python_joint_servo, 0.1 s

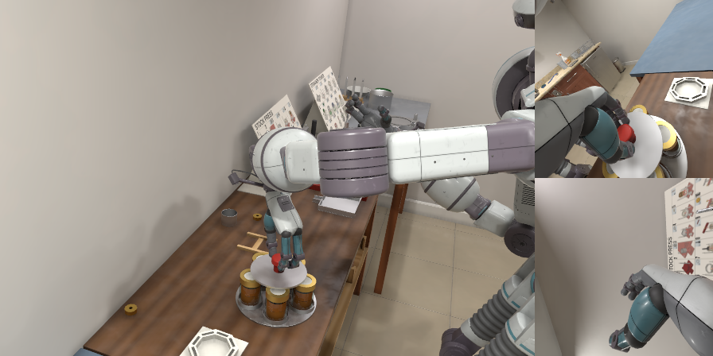R joints 0 5 21 128 129 -34 22, 497 -283 389, 24 66 71, 94 -35 1, 80, tips 21 7 153, 33 108 155, 9 108 155. L joints 108 43 -113 100 98 -103 -162, 583 281 134, -1 0 -100, 78 -62 0, 36, tips 23 -29 154, 34 -85 155, 9 -85 155. Torso joints 523. Base. Camera 307 1305 862, 27 -86 -43, -94 -33 7
right.servo_j([0.001, 0.089, 0.361, 2.238, 2.249, -0.588, 0.381])
right.gripper.move(0.080)
right.move_thumb(0.021, 0.007, 0.153)
right.move_index(0.033, 0.108, 0.155)
right.move_middle(0.009, 0.108, 0.155)
left.servo_j([1.879, 0.755, -1.980, 1.743, 1.718, -1.796, -2.836])
left.gripper.move(0.036)
left.move_thumb(0.023, -0.029, 0.154)
left.move_index(0.034, -0.085, 0.155)
left.move_middle(0.009, -0.085, 0.155)
torso.move(0.523)
base.move(0.000, 0.000, 0.000)

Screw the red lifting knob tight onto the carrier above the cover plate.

right.servo_j([0.001, 0.089, 0.360, 2.238, 2.248, -0.587, 0.381])
right.move_index(0.034, 0.108, 0.154)
right.move_middle(0.009, 0.109, 0.155)
left.servo_j([1.863, 0.766, -1.958, 1.708, 1.778, -1.786, -2.745])
left.gripper.move(0.040)
left.move_thumb(0.023, -0.026, 0.154)
left.move_index(0.034, -0.088, 0.155)
left.move_middle(0.009, -0.088, 0.155)
